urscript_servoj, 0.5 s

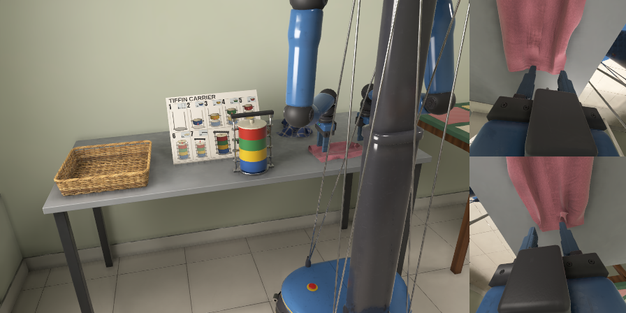R joints -14 -22 111 0 -86 -75, 301 -162 57, 5 1 -100, 100 -1 5, 46. L joints -42 -15 106 -3 -88 -48, 292 38 58, 8 0 -100, -100 1 -8, 46. Torso joints 806. Base. Camera -1108 702 715, 89 -17 -42, -21 -98 -4
servoj([-0.2467, -0.3840, 1.9435, -0.0069, -1.5090, -1.3112]) # right
rq_move(130) # right
servoj([-0.7408, -0.2535, 1.8470, -0.0530, -1.5332, -0.8422]) # left
rq_move(130) # left
set_torso([0.806])
set_base([0.000, 0.000, 0.0000])

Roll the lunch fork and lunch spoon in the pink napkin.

servoj([-0.2285, -0.3656, 1.9313, -0.0001, -1.5653, -1.3297]) # right
servoj([-0.7095, -0.2274, 1.8254, 0.0010, -1.5984, -0.8693]) # left
